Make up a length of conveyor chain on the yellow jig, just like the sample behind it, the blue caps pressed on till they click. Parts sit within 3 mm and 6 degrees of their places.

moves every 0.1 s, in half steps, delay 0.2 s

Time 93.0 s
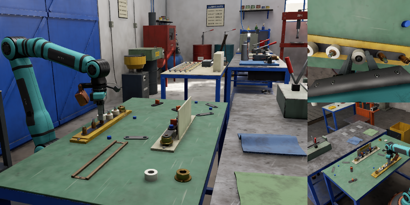C514 R440596570500600500504500400039

hold
hold
R498498501
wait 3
R498498501500500500511
hold
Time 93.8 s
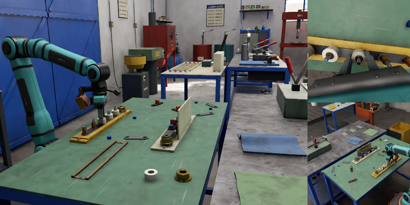C514 R440600570500600500504500400039

hold
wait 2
R498484501
R500466500
R506442487
R518426471500502500512
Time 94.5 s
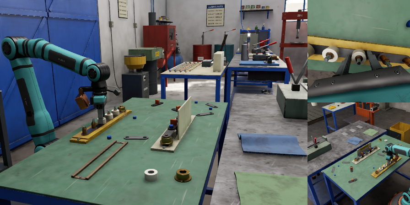C514 R440599570500600500504500400050

R537430440
R556446413
R571466390
R577480380
R578488378
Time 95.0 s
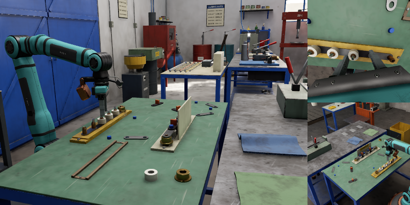C514 R445586562500600500503500400062

R576492379
R577494380
R577498380
R579500379
R578502378
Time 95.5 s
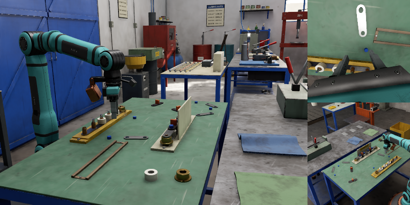C514 R462584536500600500503500400062

R578504378
R577506380
R577508380
R577508380
R577510380
